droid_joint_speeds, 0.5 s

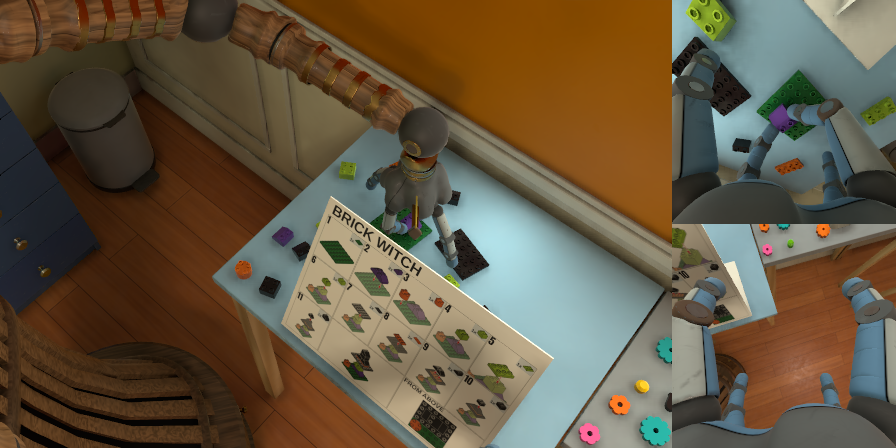R joints 26 16 0 122 19 -112 101, 645 -417 236, 49 9 -87, -36 -89 -29, 195, tips 0 -110 179, 109 0 179, 0 109 179, -109 0 179. L joints 36 63 -96 78 64 -80 73, 735 176 36, 0 0 -100, -89 -46 0, 25, tips 0 20 178, 116 0 177, 0 -24 178, -116 0 177. Torso joints 424. Base. Camera 460 -470 1198, 10 50 -86, 97 -22 -2

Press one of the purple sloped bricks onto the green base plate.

[0.00, 0.00, 0.00, 0.00, 0.00, 0.00, 0.00, 0.00, 0.000, 0.000, 0.000, 0.000, 0.000, 0.000, 0.000, 0.000, 0.000, 0.000, 0.000, 0.000, -0.01, -0.02, 0.00, -0.03, -0.02, 0.02, -0.01, 0.95, 0.000, 0.000, 0.000, 0.000, 0.000, 0.000, 0.000, 0.000, 0.000, 0.000, 0.000, 0.000, 0.000, 0.000, 0.000, 0.000]
